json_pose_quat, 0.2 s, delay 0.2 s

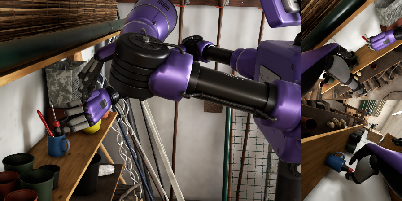R 936 -297 143, 94 12 -33, -15 99 -8, 23, tips 26 47 217, 35 117 219, 4 76 130, -17 71 115, -37 68 104. L 661 -66 349, 0 0 -100, -100 0 0, 168, tips 26 18 216, 37 -182 218, 7 -183 219, -22 -184 213, -49 -181 180. Camera 447 1186 657, 6 -97 -25, -100 -7 3
{"right": {"position": [0.936, -0.297, 0.143], "rotation": [0.579, -0.083, 0.811, 0.011], "gripper": 0.023, "thumb": [0.026, 0.047, 0.217], "index": [0.035, 0.117, 0.219], "middle": [0.004, 0.076, 0.130], "ring": [-0.017, 0.071, 0.115], "little": [-0.037, 0.068, 0.104]}, "left": {"position": [0.661, -0.066, 0.349], "rotation": [0.001, -0.708, 0.707, 0.001], "gripper": 0.168, "thumb": [0.026, 0.018, 0.216], "index": [0.037, -0.182, 0.218], "middle": [0.007, -0.183, 0.219], "ring": [-0.022, -0.184, 0.213], "little": [-0.049, -0.181, 0.180]}}

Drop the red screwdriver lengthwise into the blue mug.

{"right": {"position": [0.951, -0.295, 0.138], "rotation": [0.572, -0.083, 0.816, 0.006], "gripper": 0.021, "thumb": [0.026, 0.050, 0.217], "index": [0.034, 0.118, 0.219], "middle": [0.003, 0.076, 0.130]}, "left": {"position": [0.660, -0.066, 0.349], "rotation": [0.000, -0.708, 0.707, 0.000]}}
